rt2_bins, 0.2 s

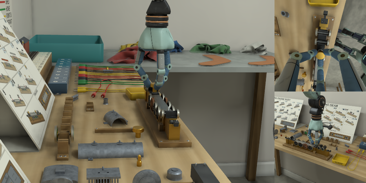R 404 23 84, 0 0 -100, -99 16 0, 20, tips 0 -18 147, 16 9 147, -15 9 147. Base. Camera 340 1053 304, 10 -97 -23, -99 -11 3

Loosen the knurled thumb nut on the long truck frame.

0 128 128 128 128 128 118 212 128 123 129 134 131 129 123 131 129 128 128 128
